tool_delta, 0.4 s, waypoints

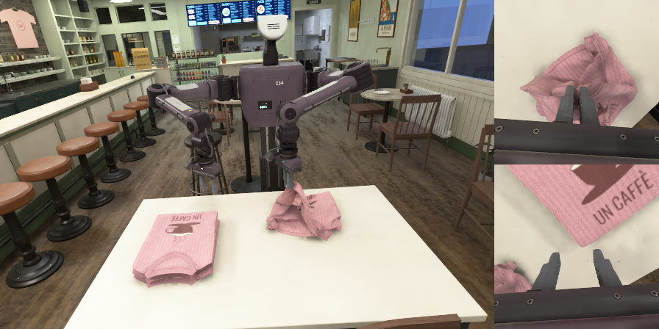R -192 564 1002, 0 100 0, -83 0 55, 45. L 125 538 957, 0 100 0, -46 0 89, 7. Base. Camera 752, -3 42 91, 100 7 0

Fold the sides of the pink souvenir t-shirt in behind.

R485463504500500500500 L467481473499500474500 B500500500
